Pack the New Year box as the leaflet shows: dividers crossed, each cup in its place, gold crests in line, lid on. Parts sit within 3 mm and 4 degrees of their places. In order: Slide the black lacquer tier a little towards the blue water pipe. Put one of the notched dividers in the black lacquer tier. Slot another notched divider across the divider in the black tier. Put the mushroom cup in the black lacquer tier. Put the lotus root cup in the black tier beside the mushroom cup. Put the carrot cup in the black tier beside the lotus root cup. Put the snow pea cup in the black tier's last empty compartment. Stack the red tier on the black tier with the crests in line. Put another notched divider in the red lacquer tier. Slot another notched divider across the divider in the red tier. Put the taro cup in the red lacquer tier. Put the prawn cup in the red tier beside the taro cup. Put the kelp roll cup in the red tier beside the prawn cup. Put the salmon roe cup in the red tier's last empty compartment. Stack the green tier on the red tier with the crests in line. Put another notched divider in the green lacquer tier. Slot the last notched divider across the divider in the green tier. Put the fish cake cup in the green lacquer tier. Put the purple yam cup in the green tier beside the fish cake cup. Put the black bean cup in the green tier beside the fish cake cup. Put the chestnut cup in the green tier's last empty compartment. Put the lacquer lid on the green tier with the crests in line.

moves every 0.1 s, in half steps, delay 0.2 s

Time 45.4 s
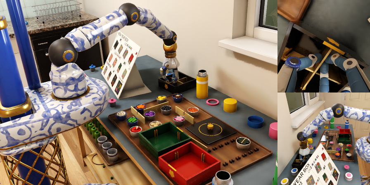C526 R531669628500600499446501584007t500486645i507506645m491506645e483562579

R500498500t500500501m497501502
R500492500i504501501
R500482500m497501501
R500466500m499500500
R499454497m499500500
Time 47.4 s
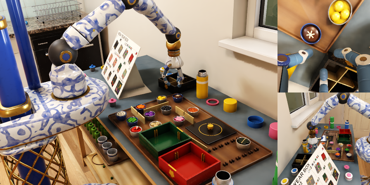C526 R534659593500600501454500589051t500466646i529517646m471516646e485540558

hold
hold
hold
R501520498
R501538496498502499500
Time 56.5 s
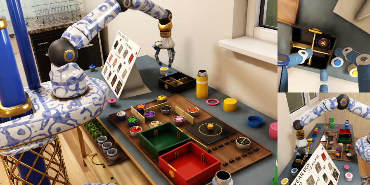C526 R526643634499600500471500596052t500466646i529517647m471517646e476547579

B497469500
B496461500
B495454500
B494448500
B493444500
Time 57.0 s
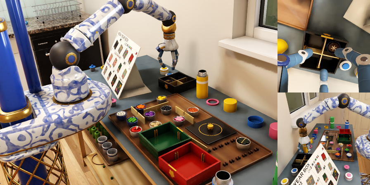C526 R532643618499600500471500596052t500466646i529517647m471517646e482547563

B493442500
B493441500
B493441500
B493443500
B494447500
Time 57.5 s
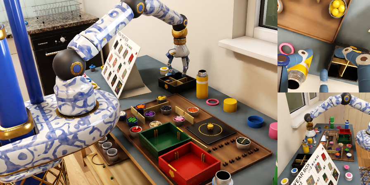C526 R543643589499600500471500596052t500466646i529517647m471517646e493547534

B495453500
B495459500
B496466500
B497474500
B498484500
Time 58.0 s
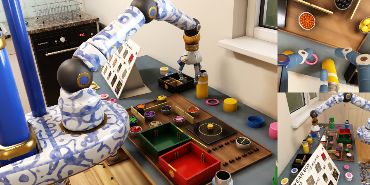C526 R552643567499600500471499596052t500466646i529517647m471517646e502547512

hold
hold
hold
hold
hold
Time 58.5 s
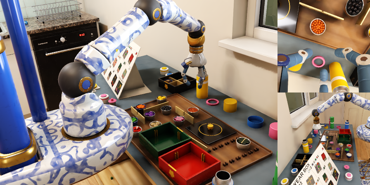C526 R553643563499600500471500596052t500466646i529517647m471517646e503547508

R470504496
R439510491
R415514487
R403518485
R397518485
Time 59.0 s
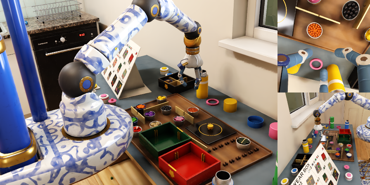C526 R543645562500600500471499596052t500466646i529517647m471517646e498540508

R397518485
R397518485
R397518485
R399516486
R396518487
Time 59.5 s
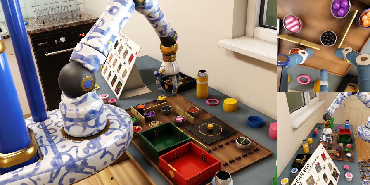C526 R518649558500600500471500596052t500466646i529517647m471517646e487529508

R396518487
R397518485
R399518486
R397518485
R397518485
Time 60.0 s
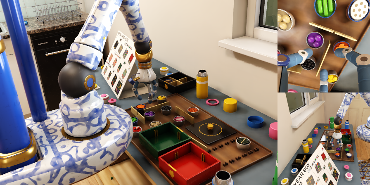C526 R492654554500600500471500596052t500466646i529517647m471517646e474524511

R401518486500500500500
R415514489
R436510490
R464506494
hold
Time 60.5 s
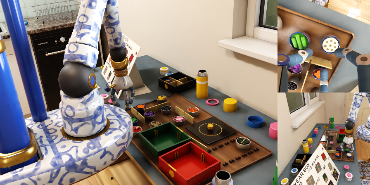C526 R467658551501600500471500596052t500466646i529517647m471517646e461523514

hold
hold
R503522503
R504542506
R502542505
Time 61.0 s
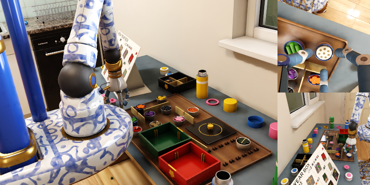C526 R464659551500600500471500596052t500466646i529517647m471517646e460524516

R501528503
R500514500
hold
hold
Rt500502500i498498500m502499500
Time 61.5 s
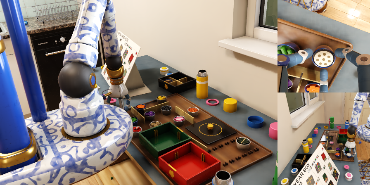C526 R465667551500600500471500596052t500466646i529517647m471517646e461529520

Rt500508500i493496500m507496500
Rt500512500i490494500m510494500
Rt500503500i495497500m501499500
Rt500503498i495497497m504497498
Rt500504497i493496496m507496496
Rm507496497
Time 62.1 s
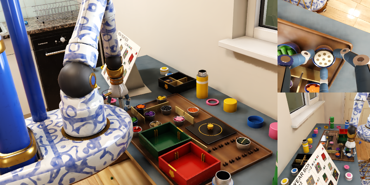C526 R465667551500600500471500596045t500470647i526515648m473516647e461529520

hold
Rt500504499i494497498m505497499
R501500498t500504500i494497499m506497499
R501496498t500504499i493496498m507496498
R500490500t500504498i492496497m508496497
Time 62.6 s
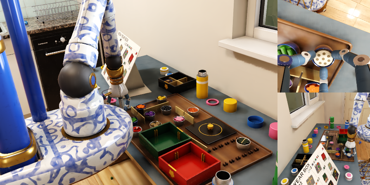C526 R465667551500600500471500596036t500475645i523513645m476513646e461529520

R500480500t500505498i491495496m509495496
R500466500t500506498i490495496m510495496
R500458500
R500472500
hold
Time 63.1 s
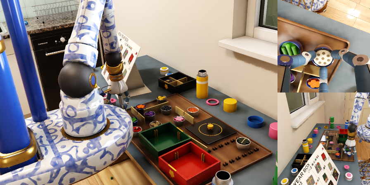C526 R465660551500600500471500596036t500474645i523512645m477513646e461524516

R500498500
hold
R504496499
R526484499500508500500
R550470496502518501500
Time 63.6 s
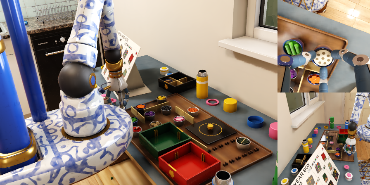C526 R465659551500600500472500596036t500474645i523512645m477513646e461524515

R575460492501528503500
R590456491502534501500
R599458490500536500500
R599460488500536500500e526490473
R601464491502536501500
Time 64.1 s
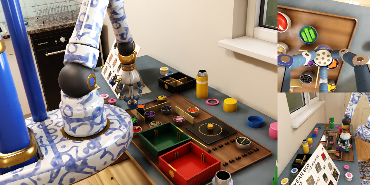C526 R484649550499600501496499600036t500474645i523512645m477513646e469519506

R601464491503536499500
R601466489501538498500
R601466489501538498500
R599466490500536500500
R601464491502536501500
